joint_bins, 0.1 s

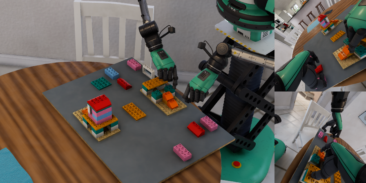R joints 87 45 -99 106 104 -40 -40, 431 -18 82, 1 9 -100, 3 100 9, 52, tips 16 1 125, 15 92 125, 6 44 74, -10 40 66, -22 39 59. L joints 64 62 -77 133 32 -76 75, 433 154 97, 0 0 -100, -100 0 0, 23, tips 16 -20 106, 17 -73 107, 6 -43 74, -10 -40 66, -21 -39 60. Torso joints 234. Base. Camera 1375 1080 1162, -46 -64 -62, -81 58 1

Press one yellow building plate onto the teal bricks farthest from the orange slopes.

128 128 128 128 128 128 128 131 128 128 128 128 128 128 128 128 128 128 128 128 128 128 128 128 128 128 128 128 128 128 62 128 128 128 128 128 128 128 128 128 128 128 128 128 128 128 128 128 128 128
